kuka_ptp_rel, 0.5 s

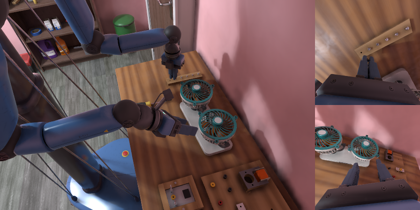R joints -6 -29 126 1 -45 151, 427 -175 184, 78 9 -62, 39 -84 37, 51. L joints -1 0 94 0 -95 -123, 438 208 61, 0 0 -100, 83 -56 0, 8. Torso joints 794. Base. Camera 335 -557 768, 1 64 -76, 99 -11 -8

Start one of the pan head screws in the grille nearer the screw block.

R: PTP_REL {A1 -0.03, A2 -0.01, A3 0.01, A4 -0.04, A5 0.00, A6 0.05}
L: PTP_REL {A1 -5.14, A2 5.57, A3 1.70, A4 0.13, A5 -7.14, A6 64.39}
L: GRIP(0.4)
